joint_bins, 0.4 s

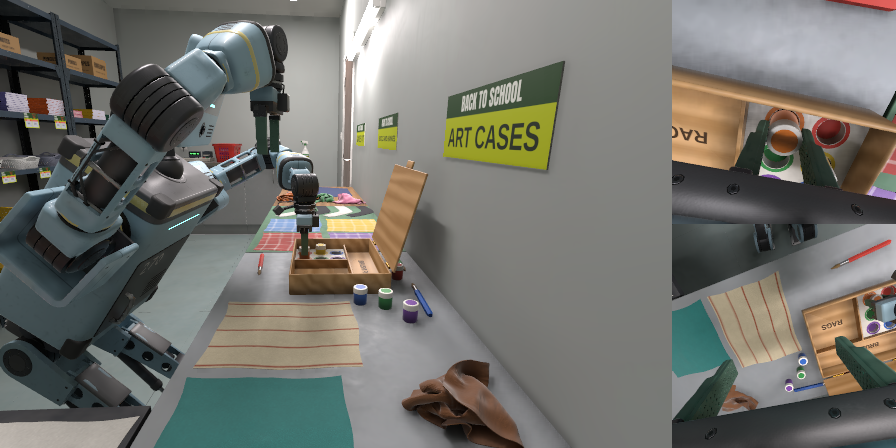R joints 169 18 -84 77 -50 115 -108, 425 -77 378, 0 0 -100, 0 100 0, 110. L joints -19 138 56 116 110 -72 69, 469 209 53, 0 1 -100, -10 100 1, 34. Torso joints 273. Base. Camera 601 -861 398, -3 97 -23, 100 3 2

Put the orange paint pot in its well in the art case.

127 128 128 129 128 127 128 255 121 127 131 129 122 128 131 71 129 128 128 128
